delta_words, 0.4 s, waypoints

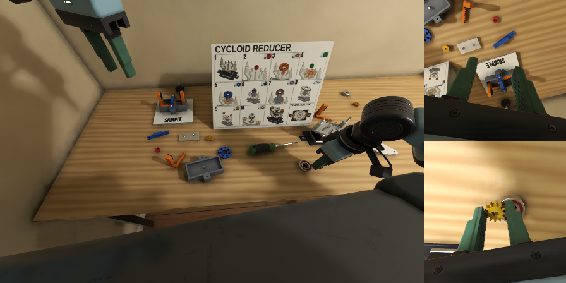R 352 419 202, 0 100 0, -94 0 -35, 26. L -200 160 306, 0 100 -1, -89 0 45, 46. Base. Camera 466, 0 82 57, 100 0 0

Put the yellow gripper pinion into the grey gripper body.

R left 151 up 11 near 1 cw 7 close 25 L right 0 B500500500
